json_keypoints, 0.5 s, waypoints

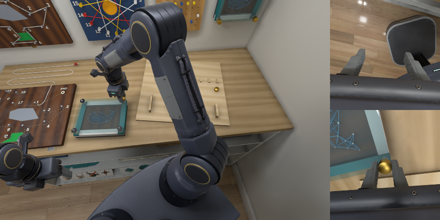R 514 -141 72, 1 0 -100, 74 -68 0, 24. L 311 200 121, 0 0 -100, -35 -94 0, 72. Base. Head -36 58. Camera 29 -40 690, 43 -31 -85, -59 -81 0
{"right": {"points": [513.0, -141.4, 191.5, 497.3, -126.4, 71.4, 529.9, -156.3, 71.6]}, "left": {"points": [311.2, 200.0, 241.2, 295.1, 156.9, 121.1, 327.3, 243.4, 121.2]}, "base": [0.0, 0.0, 0.000], "head": [-0.627, 1.015]}

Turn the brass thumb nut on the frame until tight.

{"right": {"points": [513.6, -141.8, 190.7, 517.3, -126.6, 70.8, 509.1, -156.3, 70.7]}, "left": {"points": [311.0, 199.9, 241.2, 294.9, 156.9, 121.1, 327.1, 243.4, 121.3]}, "head": [-0.625, 1.015]}
